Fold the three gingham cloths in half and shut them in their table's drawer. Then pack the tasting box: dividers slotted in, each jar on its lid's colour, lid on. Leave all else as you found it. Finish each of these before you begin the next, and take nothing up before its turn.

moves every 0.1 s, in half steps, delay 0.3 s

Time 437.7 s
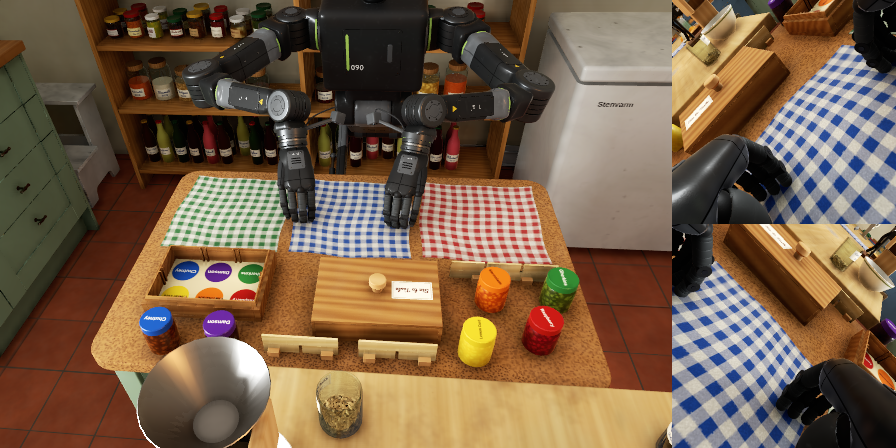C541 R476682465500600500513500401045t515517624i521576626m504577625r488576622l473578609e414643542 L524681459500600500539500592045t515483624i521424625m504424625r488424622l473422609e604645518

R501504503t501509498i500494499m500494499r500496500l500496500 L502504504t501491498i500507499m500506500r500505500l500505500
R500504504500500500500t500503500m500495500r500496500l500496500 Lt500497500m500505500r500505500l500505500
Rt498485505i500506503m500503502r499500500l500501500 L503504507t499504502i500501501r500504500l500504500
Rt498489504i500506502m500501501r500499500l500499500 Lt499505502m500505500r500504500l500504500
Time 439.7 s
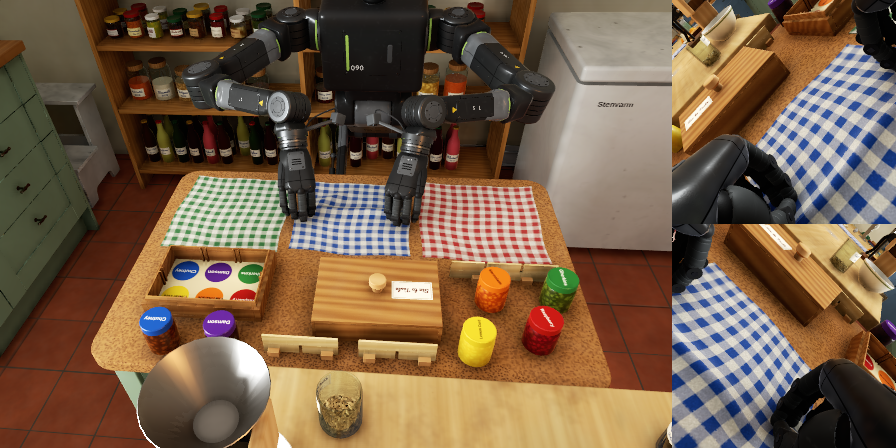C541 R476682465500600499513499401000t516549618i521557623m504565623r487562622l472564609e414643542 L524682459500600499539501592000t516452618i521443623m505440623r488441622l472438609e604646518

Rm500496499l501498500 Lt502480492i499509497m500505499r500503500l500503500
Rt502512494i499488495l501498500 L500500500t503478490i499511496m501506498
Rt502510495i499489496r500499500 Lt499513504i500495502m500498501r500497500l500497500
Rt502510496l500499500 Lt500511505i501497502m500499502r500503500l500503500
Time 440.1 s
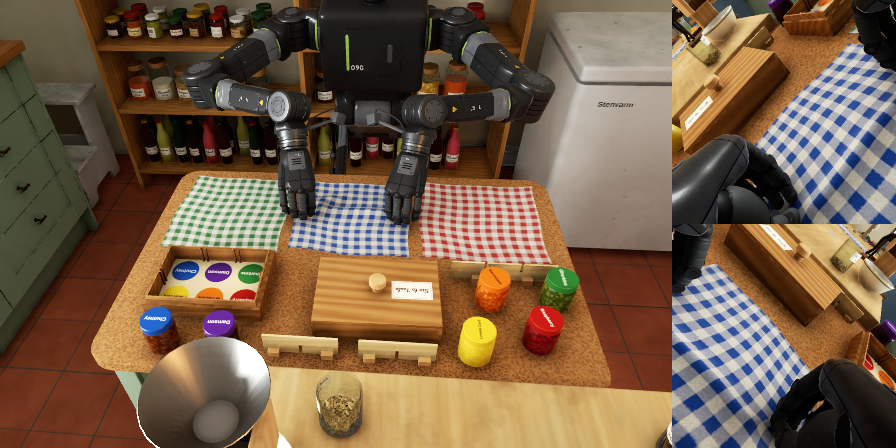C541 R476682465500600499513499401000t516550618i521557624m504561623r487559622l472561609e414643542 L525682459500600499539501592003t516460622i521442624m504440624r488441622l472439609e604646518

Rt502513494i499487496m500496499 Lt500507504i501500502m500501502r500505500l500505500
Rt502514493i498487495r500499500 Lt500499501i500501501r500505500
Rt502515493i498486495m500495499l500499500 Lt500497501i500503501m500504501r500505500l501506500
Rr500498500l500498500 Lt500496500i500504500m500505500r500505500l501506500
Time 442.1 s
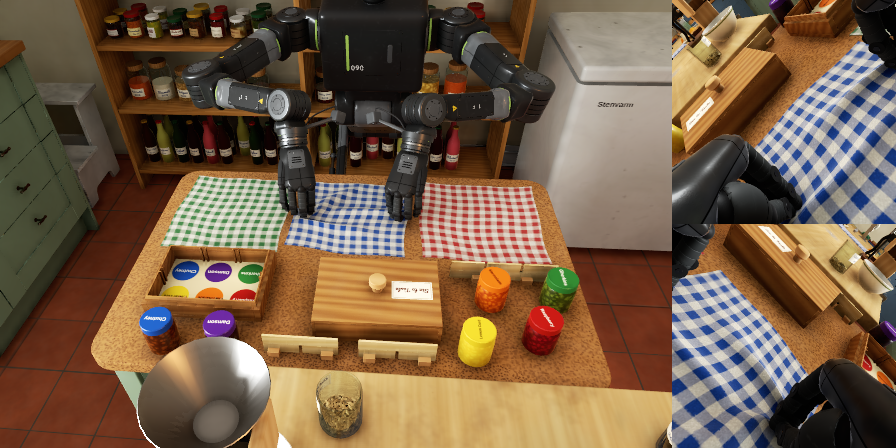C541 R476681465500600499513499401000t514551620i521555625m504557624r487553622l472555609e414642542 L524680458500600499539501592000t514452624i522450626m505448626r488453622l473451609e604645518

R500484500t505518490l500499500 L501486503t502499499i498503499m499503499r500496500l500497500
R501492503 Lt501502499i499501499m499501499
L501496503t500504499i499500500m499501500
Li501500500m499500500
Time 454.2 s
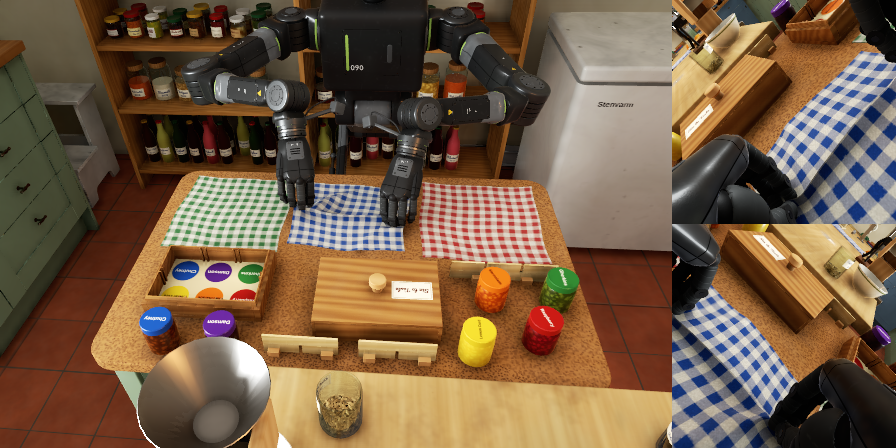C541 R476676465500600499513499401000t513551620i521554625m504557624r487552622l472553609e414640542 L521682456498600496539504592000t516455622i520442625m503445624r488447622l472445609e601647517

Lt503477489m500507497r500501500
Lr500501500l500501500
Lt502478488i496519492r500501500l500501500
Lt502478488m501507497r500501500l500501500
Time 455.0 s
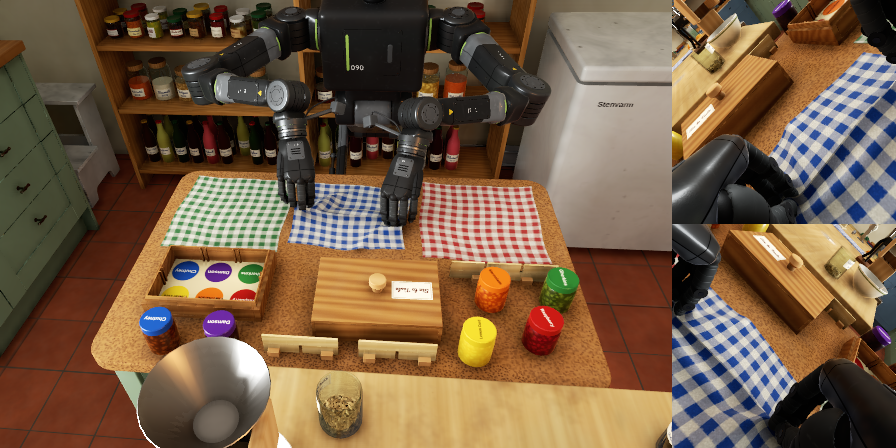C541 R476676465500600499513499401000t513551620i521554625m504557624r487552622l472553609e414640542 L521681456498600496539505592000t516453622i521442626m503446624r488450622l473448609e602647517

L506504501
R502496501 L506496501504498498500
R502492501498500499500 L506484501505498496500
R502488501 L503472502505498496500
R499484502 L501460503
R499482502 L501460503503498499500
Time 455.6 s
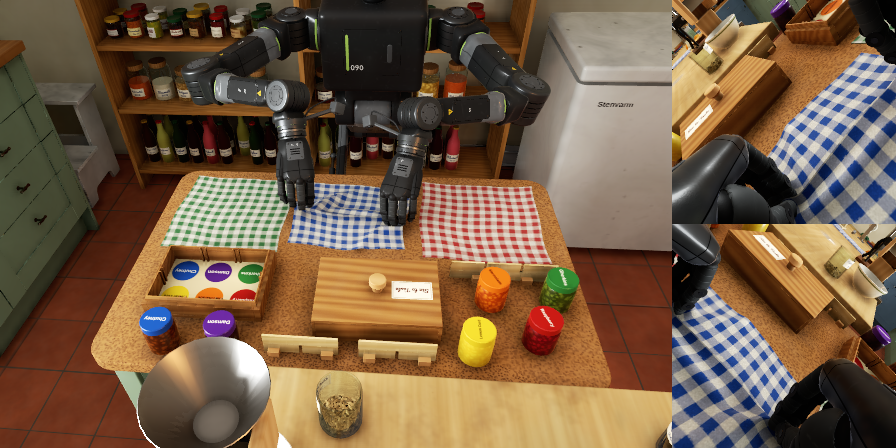C541 R476676465500600499513499401000t513551620i521554625m504557624r487552622l472553609e414640542 L522681456498600497539504592000t515453622i520441626m503446624r488450622l473448609e601647517

R500480500500498500500 L500462500
R500476496 L501462498503500499500
R500470493 L499462497
R499464490 L500462496501500498500
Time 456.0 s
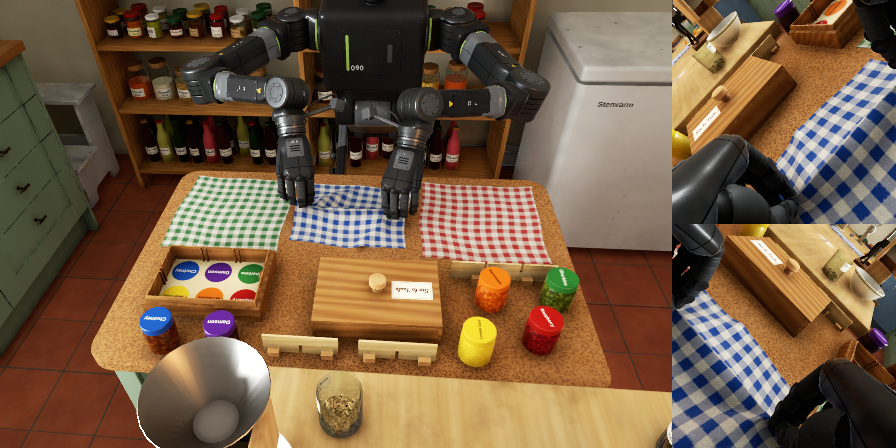C541 R476674465500600498513498401000t513551620i521554625m504557624r487552622l472553609e414639542 L522676456500600499538501592000t515453622i519441626m503446624r488450622l473448609e600644516

R500462488502500501500 L501464494
R500460488 L501464494
R500458488 L503466492502498501500
R499460487 L501464491
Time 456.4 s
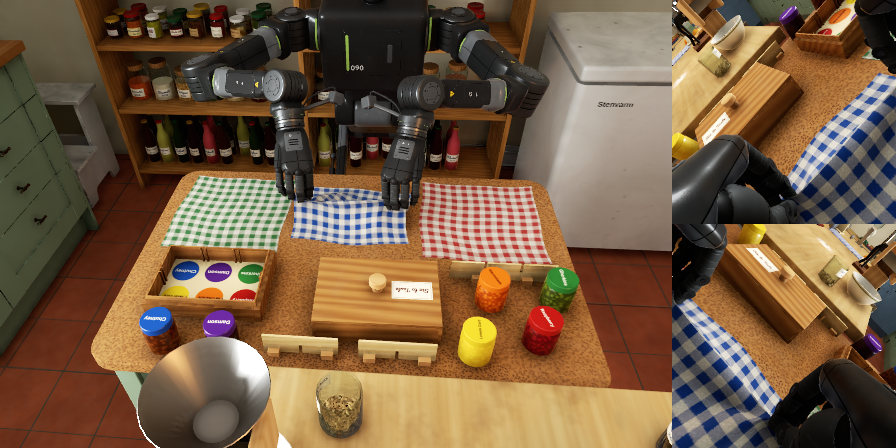C541 R476669463500600499514499401000t513551620i521554625m504557624r487552622l472553609e415637541 L522669455500600501538499593000t516453622i519441626m503446624r488450622l473448609e598640515

R499462487500498500500 L500464493
R499464487 L499466494
R499464487 L501464494
R500464488 L500464493e488474497
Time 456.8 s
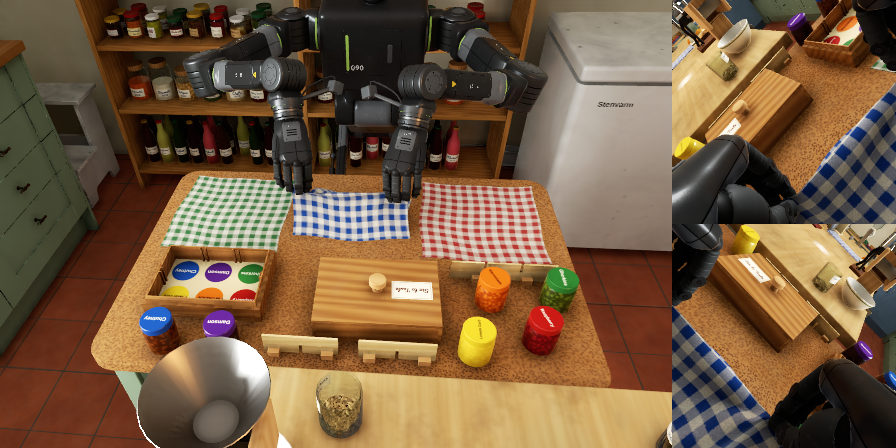C541 R475661461500600500514500401000t513551620i521554625m504557624r487552622l472553609e417634539 L522663454500600501537499593000t516453622i519441626m503446624r488450622l473448609e596637515

R500464488 L500464493
R500464488 L500464493
R499466487 L500466493
R499466487 L501466491498498499500
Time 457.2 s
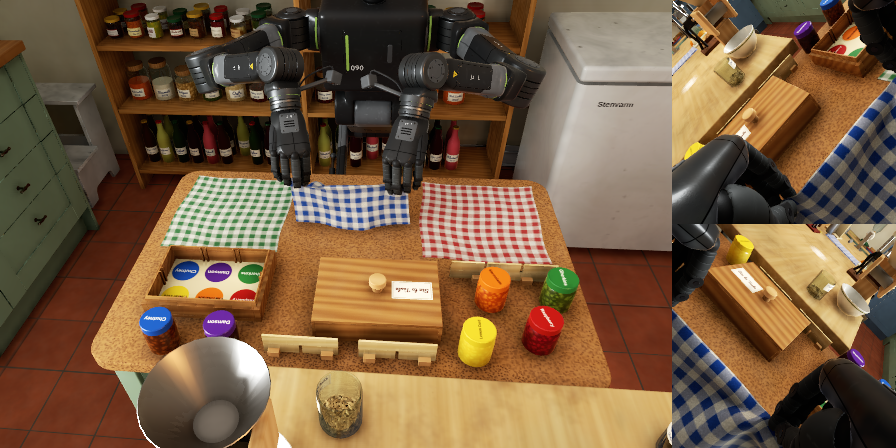C541 R475655458500600500515500401000t513551620i521554625m504557624r487552622l472553609e420630537 L522656452500600502537499593000t516453622i519441626m503446624r488450622l473448609e595633514

R499472490e512478496 L501472494
R500476493e513482494 L500476496
Re510490495 L501486498500500500500
hold
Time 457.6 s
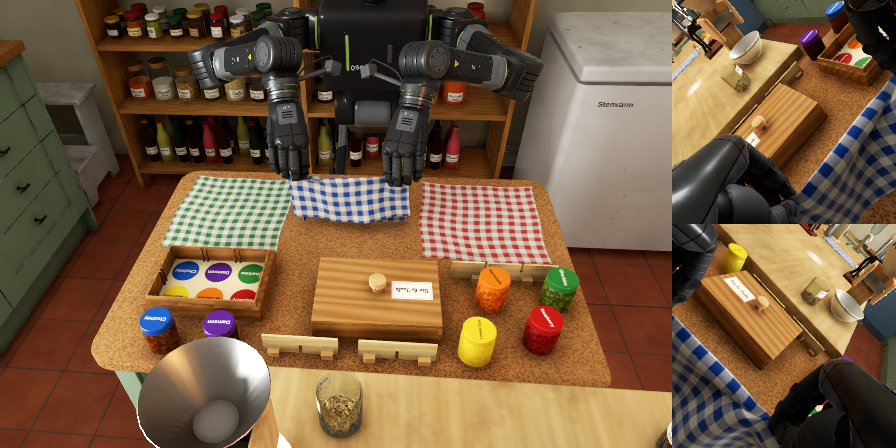C541 R475649455500600500515500401000t513551620i521554625m504557624r487552622l472553609e423627536 L522650450500600501537499593000t516453622i519441626m503446624r488450622l473448609e592629514

hold
hold
hold
R501496503
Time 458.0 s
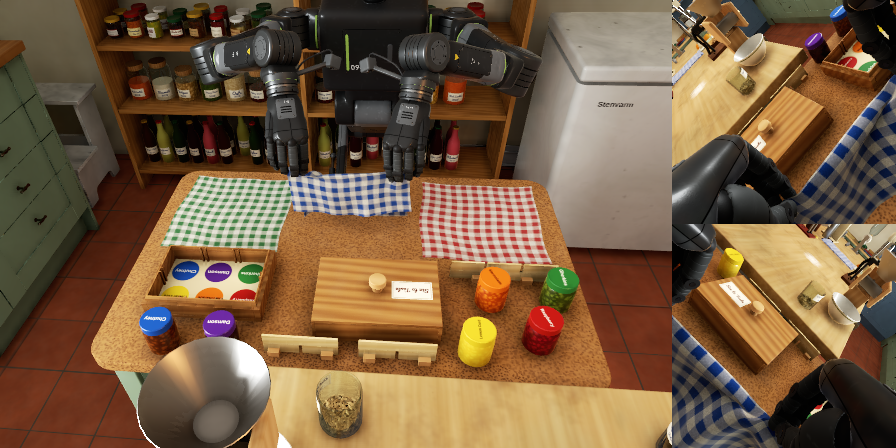C541 R475646454500600500515500401000t513551620i521554625m504557624r487552622l472553609e424625536 L522647449501600501536499593000t516453622i519441626m503446624r488450622l473448609e591627514

hold
hold
hold
hold
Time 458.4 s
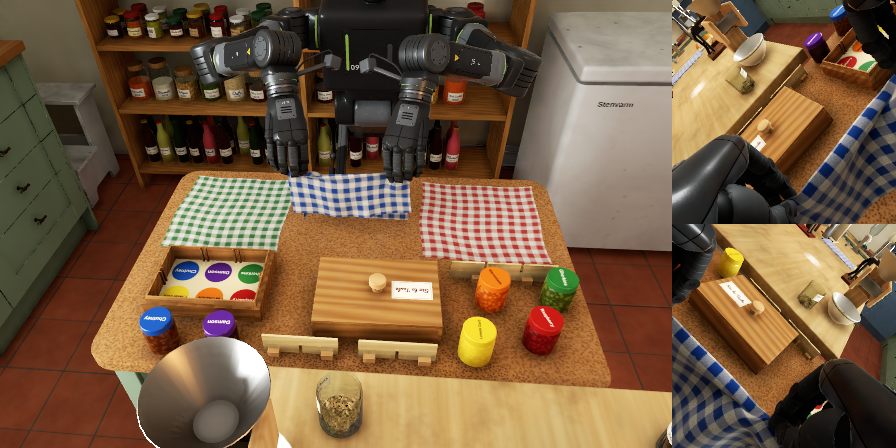C541 R475646454500600500515500401000t513551620i521554625m504557624r487552622l472553609e424625536 L522648449501600501536499593000t516453622i519441626m503446624r488450622l473448609e591627514

hold
hold
hold
hold
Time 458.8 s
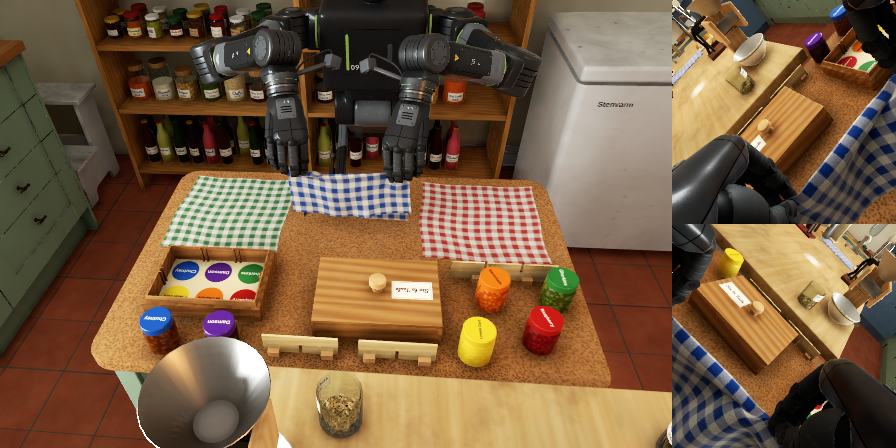C541 R475646454500600500515499401000t513551620i521554625m504557624r487552622l472553609e424625536 L522648449501600501536499593000t516453622i519441626m503446624r488450622l473448609e591627514

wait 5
R500504504498498499500 L502500504497500501500
R500512507496498500500 L503506507494500501500
R499522513494498499500 L505512510491500504500
R498524518491500499500 L505516515490500505500
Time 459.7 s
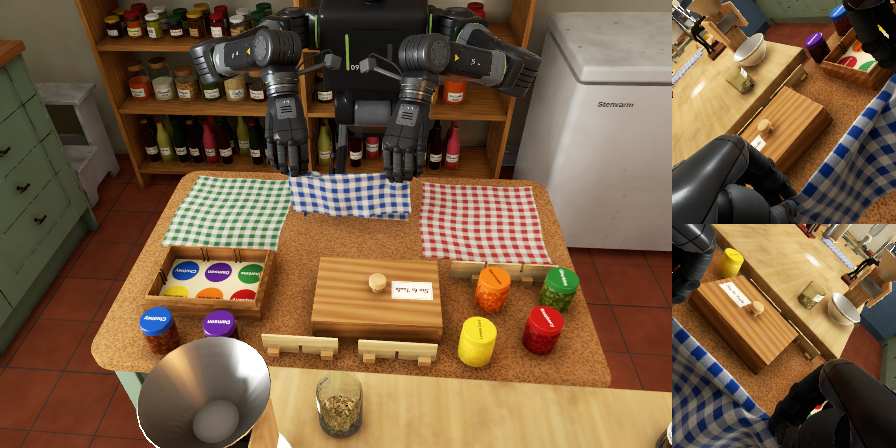C541 R475646454500600499515499401000t513551620i521554625m504557624r487552622l472553609e424625536 L522648449501600501536499593000t516453622i519441626m503446624r488450622l473448609e591627514

R498524522489500498500 L506518520487500506500
R500524526487500499500 L506520525487500506500
R503522530487500499500 L505520529487500506500
R502520534487500499500 L505520534490500505500
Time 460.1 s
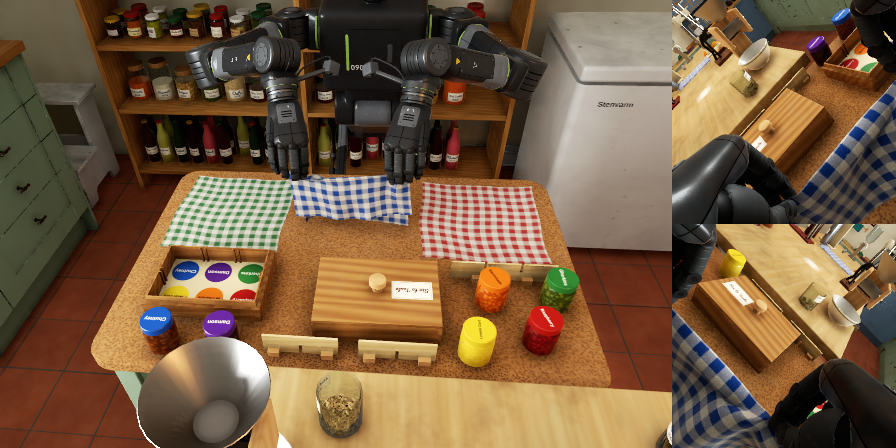C541 R475650456501600495516495401000t513551620i521554625m504557624r487552622l472553609e421628537 L522650451498600495536505593000t516453622i519441626m504446624r488450622l473448609e595630515

R504518535488500497500 L506520536488500504500
R504518535488500497500 L506520536488500504500
R505518534488500497500e472514522 L504520535488500504500
R503520533487500499500 L505520534490500505500e530518512
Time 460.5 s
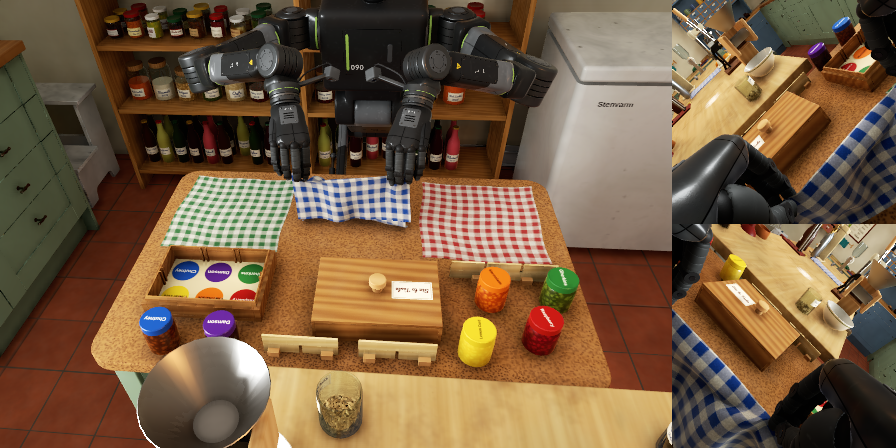C541 R475655461502599486516486402000t513551620i521554625m504557624r487552622l472553609e414633542 L523654456495599487536514592000t516453622i519441626m504446624r488450622l473448609e602635516

R503522533488500500500 L506522532491500504500
R503522533489500498500 L506520532491500504500
R503522530489500498500 L504522531491500504500
R503524530489500498500 L504522531490500505500
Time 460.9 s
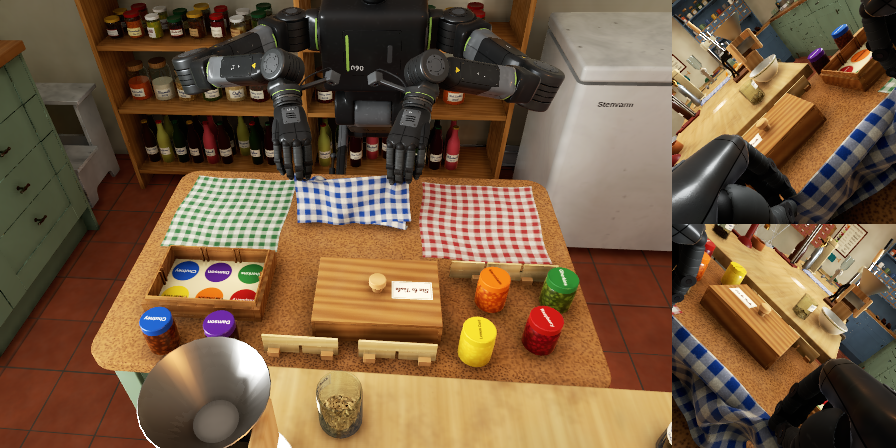C541 R476659467504597478515477404000t513551620i521554625m504557624r487552622l472553609e409636546 L523659462492597479535523591000t516453622i519441626m504446624r488450622l473448609e608639519

R503522530489500498500 L505524529490500505500
R504524531489500498500 L504524531491500504500
R504522531489500498500 L504522531491500504500
R503522530491500499500 L504520531491500504500
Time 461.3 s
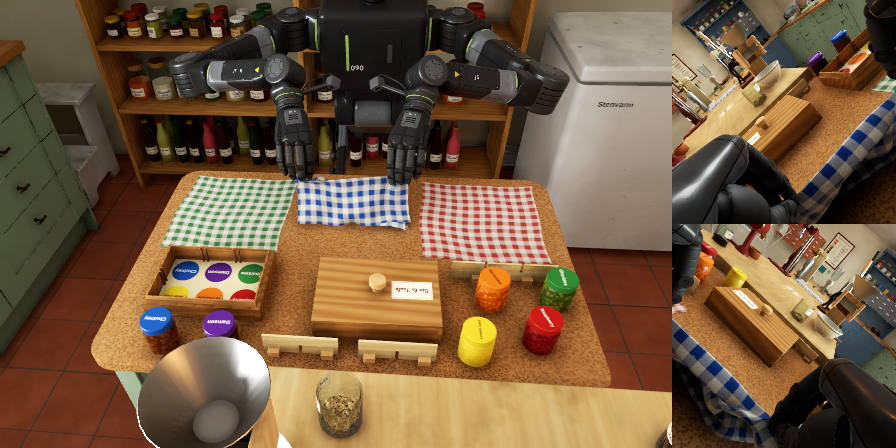C541 R476663472505595471515470406000t513551620i521554625m504557624r487552622l472553609e405640550 L524663467489596473534529589000t516453622i519441626m504446624r488450622l473448609e612642521

R501522532491500499500 L505522529491500504500
R504522531489500498500 L504522531491500504500
R504522531489500498500 L504522531491500504500
R503522530489500498500 L504522531491500504500
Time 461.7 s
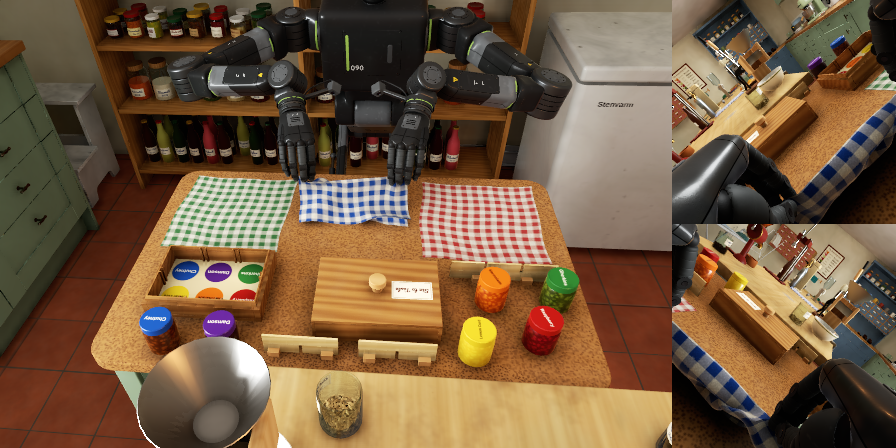C541 R477667477506593464515464408000t513551620i521554625m504557625r487552622l472553609e402644554 L525667472487593467533536587000t516453622i519441626m504446624r488450622l473448609e616647524

R501520532491500499500 L505522529491500504500
R501522532491500499500 L504522531491500504500
R504522531491500499500 L504522531491500504500
R504522531491500499500 L504520531491500504500
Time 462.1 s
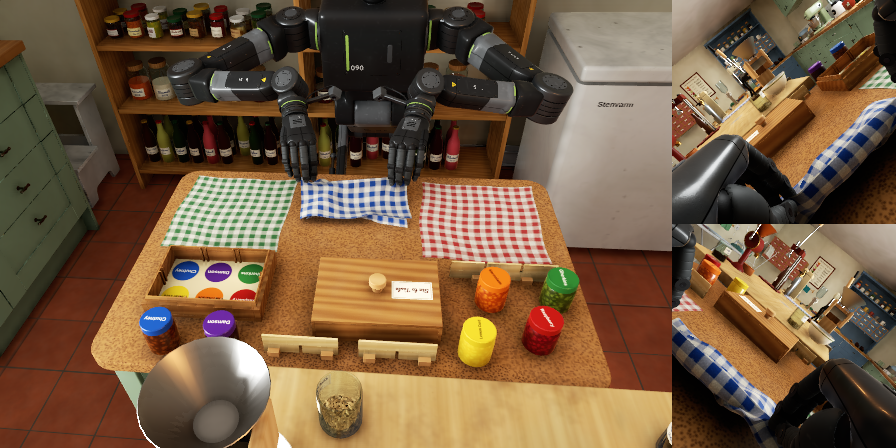C541 R478672482507590458514457411000t513551620i521554625m504557625r487552622l472553609e399648558 L525672477485591461532542585000t516453622i519441626m504446624r488450622l473448609e618652526

R503516525491500499500 L505518526492500502500e511514512
R502512520 L503512521493500503500
R501506510496500500500
hold
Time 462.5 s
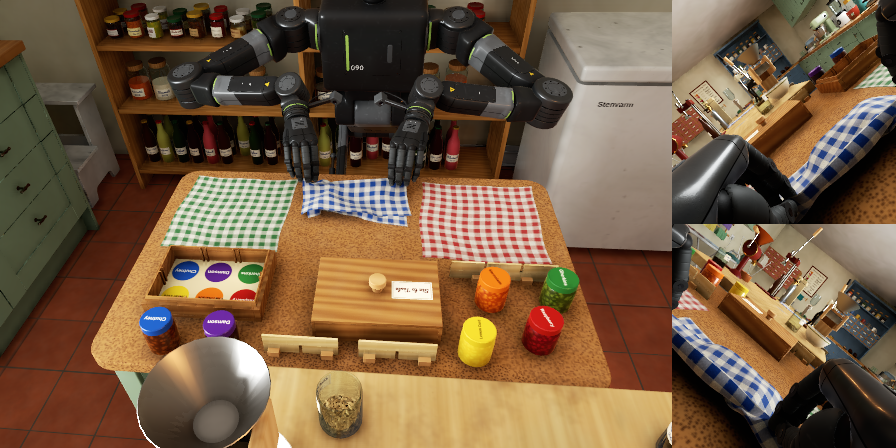C541 R478676488508588453514452413000t513551620i521554625m504557625r487552622l472553609e398653562 L526676483483588455531548582000t516453622i519441626m504446624r488450622l473448609e621656529

R501498503
hold
hold
L501498503
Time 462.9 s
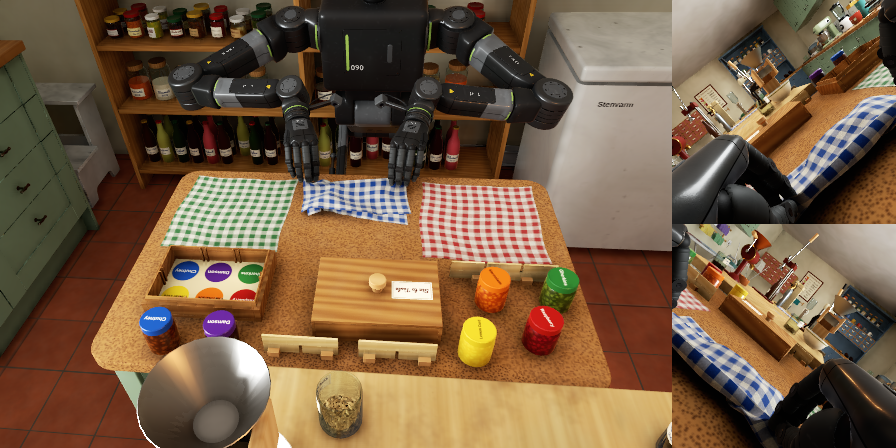C541 R478677489508586450514450415000t513551620i521554625m504557625r487552622l472553609e397655564 L526677484482587454531550581000t516453622i519441626m504446624r488450622l473448609e622658530

hold
R500498500 L500498500
L499498497
R499500497 L500500493
R500500496 L499500490
R499500494e500492496 L500500488
R499498494e500492496 L500498488
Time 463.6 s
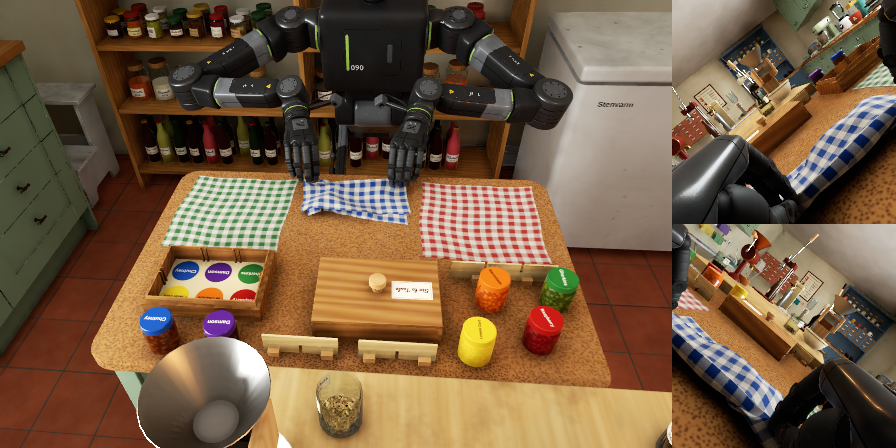C541 R478677489508586450514450415000t513551620i521554625m504557625r487552622l472553609e397655564 L526677484482587454531550581000t516453622i519441626m504446624r488450622l473448609e621658530

R499498494 L500498488
R500500496 L500498486
R499500497 L500498488
L501498491
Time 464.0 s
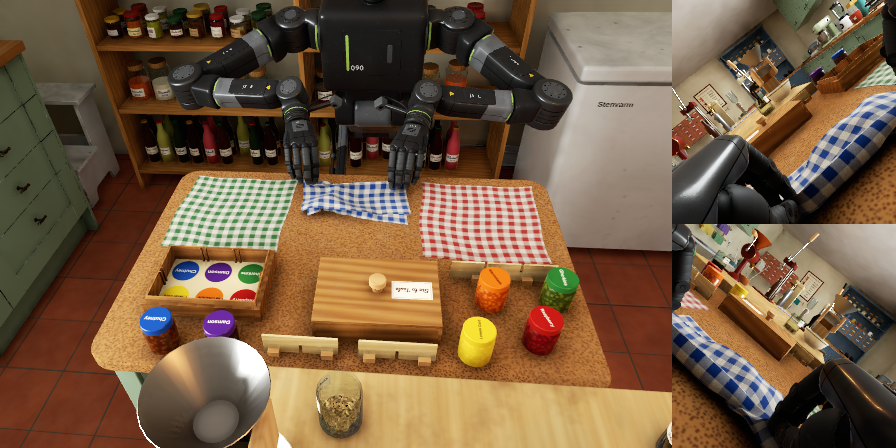C541 R478678488508586450514450415000t513551620i521554625m504557625r487552622l472553609e397654563 L526678482482587454531550581000t516453622i519441626m504446624r488450622l473448609e621658530

R500498500 L500498496
hold
hold
hold
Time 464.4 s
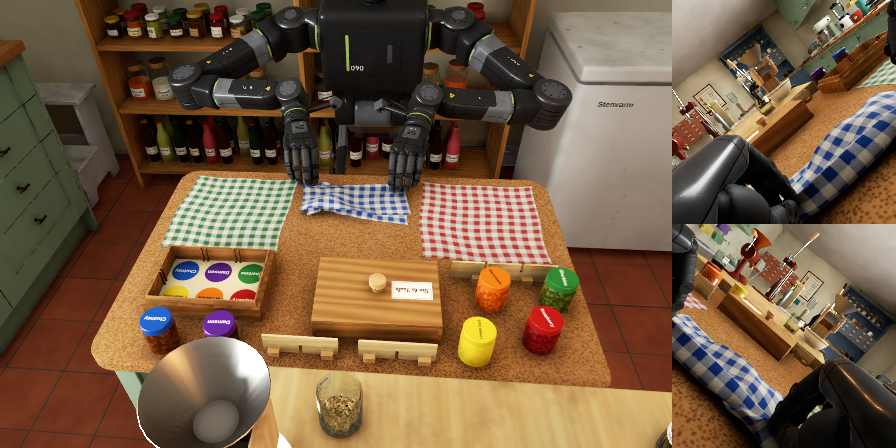C541 R478678487508586450514450415000t513551620i521554625m504557625r487552622l472553609e397654563 L526678479482587454531550581000t516453622i519441626m504446624r488450622l473448609e621658530

Rt505517491 Lt503479489m501506497
Rt504508496i499490496m500496498r500502500l500502500 Lt501488494i501515494m501503498r500498500l500498500
Rt502493502i499499499m500499500r500505500l500505500 Lt500502500i501506498m500498500r500494500l500495500
Rt502485504i500503500m500500501r500506500l500506500 Lt499510502i501501499m500496501r500493500
Rt502485504i500503500l500505500 Lt498511503m500496501r500494500l500495500
Rt502490503 Lt498510503l500496500
Rt500493501i500504500m500504500r500504500l500504500 Lt499507501i500496500m500496500r500495500l500494500
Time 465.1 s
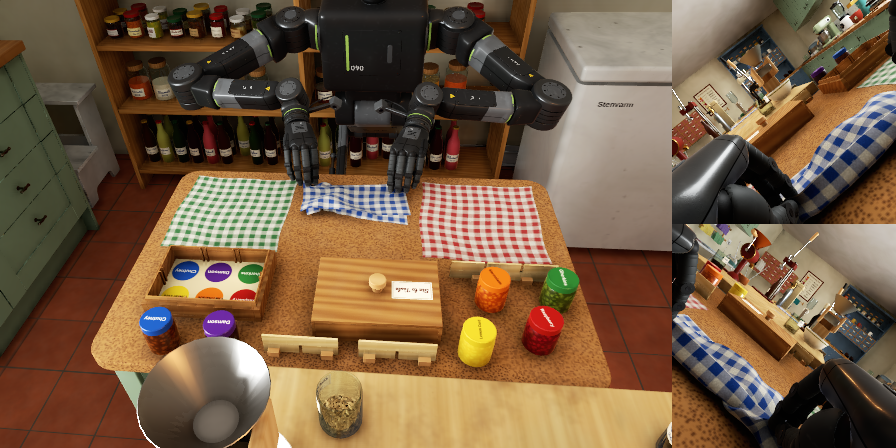C541 R478678487508586450514450415000t513550620i521555625m504556624r487554622l472555609e397654563 L525678479482587454531550581000t517454622i521441626m504446624r488448622l473446609e621658529

Rt500493501i500504501r500504500l500504500 Lt500504500l500495500
Rt500493501
Rt501495500i500502500
Rt501495500i500503500m500503500r500503500l500503500 Lt500503500i500497500m500497500r500497500l500497500
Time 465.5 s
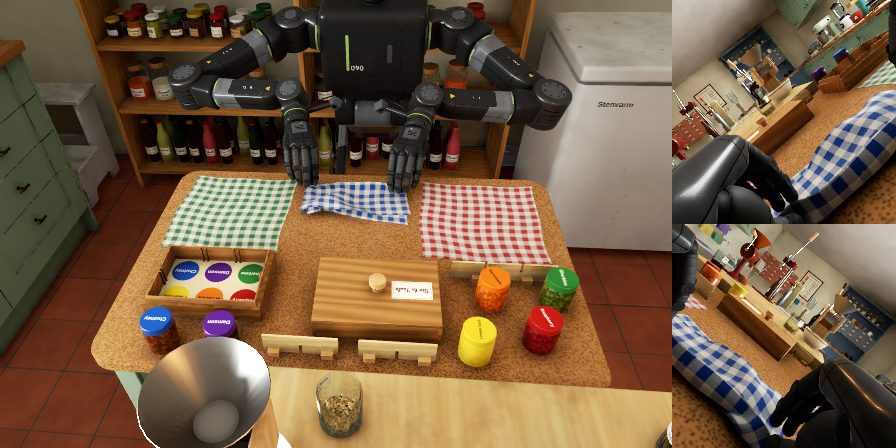C541 R478678487508586450514450415007t515537624i521558625m504558625r487559622l472561609e397654563 L526678479482587454531550581010t514466625i521442625m504441625r488441622l473440609e621658530

Rt501494500i500504500m500504500r500504500l501504500 Li500496500m500496500r500496500l500496500
Rt500495500i500503500r500503500 Lr500497500
Rt500499500
Rt500499500i500503500m500503500r500503500l500503500 Lt501503500i500497500m500497500r500497500l500497500
